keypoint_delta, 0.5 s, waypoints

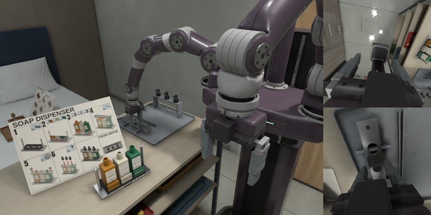R -177 657 1111, 0 100 0, 69 0 72, 59. L 122 309 347, 0 100 0, -69 0 73, 94. Base. Camera 692, -2 45 89, 100 4 0

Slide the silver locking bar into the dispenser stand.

R500503499534500536467499466 L500500500501500500501500500 B500500500
